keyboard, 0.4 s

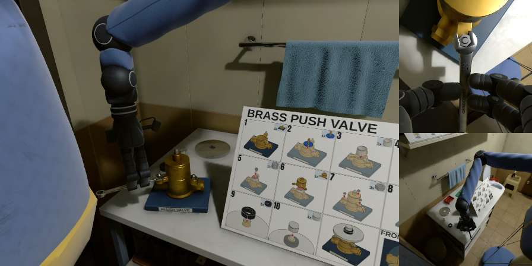R -181 390 553, 4 99 -14, 42 -14 -89, 6, tips 0 -16 159, 15 12 161, -15 13 161. Camera 1276, -2 42 91, 100 4 0

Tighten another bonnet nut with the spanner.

> a7 w21 e21 x6
